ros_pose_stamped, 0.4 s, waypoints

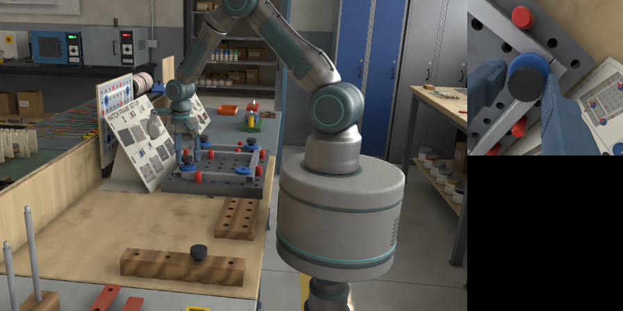R 571 -66 101, 1 0 -100, 75 66 0, 47. Base. Camera -217 1200 598, 40 -86 -31, -90 -43 2
pose: {position: {x: 0.5711, y: -0.0657, z: 0.1006}, orientation: {x: 0.412, y: 0.911, z: 0.000, w: 0.003}}
gripper: {position: 0.0467}
base: {forward: 0.0000, left: 0.0000, turn_left: 0.000}

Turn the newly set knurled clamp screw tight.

pose: {position: {x: 0.5504, y: -0.0587, z: 0.1006}, orientation: {x: -0.078, y: 0.997, z: 0.000, w: 0.001}}
base: {forward: 0.0003, left: 0.0002, turn_left: 0.000}
